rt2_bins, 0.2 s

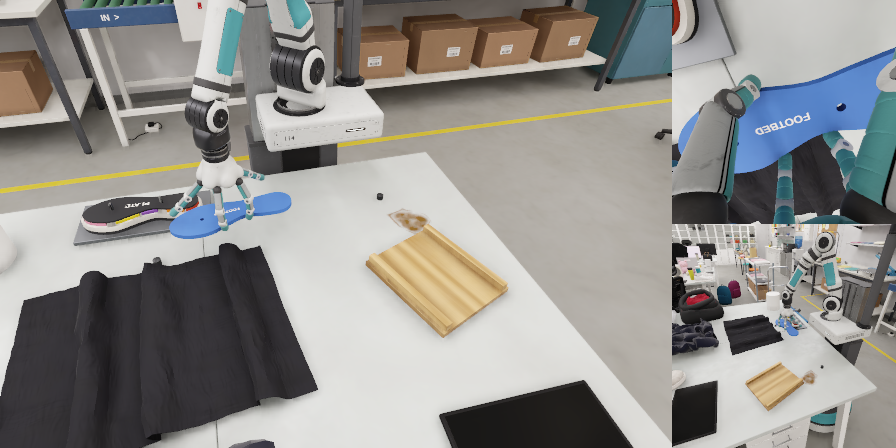R 290 -238 112, 0 1 -100, 93 37 1, 93, tips 0 -51 156, 120 -39 122, 33 45 153, -32 47 153, -118 -38 124. Base. Camera 1130 -211 765, -72 22 -66, 28 96 2

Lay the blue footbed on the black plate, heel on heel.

0 100 86 127 128 128 121 129 128 128 128 128 128 128 128 128 128 128 128 128 128 128 128 128 128 128
